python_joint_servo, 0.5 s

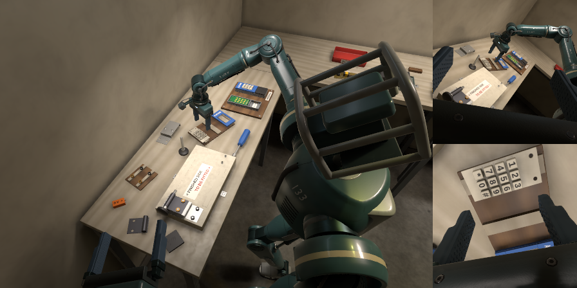R joints -39 123 15 93 -64 62 -33, 439 -450 81, -1 -1 -100, 72 -70 0, 73. L joints 59 42 -3 90 -56 87 -13, 461 228 425, 12 -99 -7, -93 -13 33, 110. Torso joints 387. Base. Camera 280 416 894, 8 -67 -74, -100 -10 -1
right.servo_j([-0.685, 2.141, 0.256, 1.630, -1.120, 1.087, -0.581])
right.gripper.move(0.073)
left.servo_j([1.022, 0.727, -0.057, 1.574, -0.979, 1.521, -0.232])
left.gripper.move(0.110)
torso.move(0.387)
base.move(0.000, 0.000, 0.000)

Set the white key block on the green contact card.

right.servo_j([-0.765, 2.188, 0.310, 1.613, -1.096, 1.051, -0.624])
